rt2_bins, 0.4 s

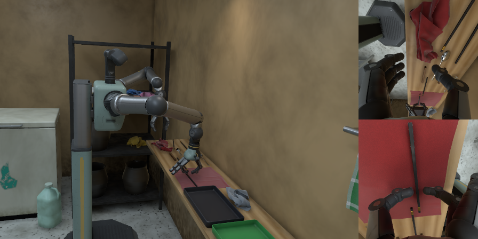R 447 -444 27, -9 0 -100, -100 -3 9, 17, tips 0 -19 129, 23 103 129, 0 17 130, -23 101 131. L 395 56 145, 1 -14 -99, 100 2 1, 59, tips 0 39 145, 23 -38 146, 0 -38 147, -23 -37 147. Base. Camera -91 -1903 691, 29 93 -23, 96 -29 6

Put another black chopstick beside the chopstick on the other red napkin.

0 133 167 136 128 128 128 219 128 128 128 128 128 128 128 128 128 128 128 128 128 128 128 128 128 128 134 128 128 128 128 128 128 128 128 128 128 128 128 128 128 128
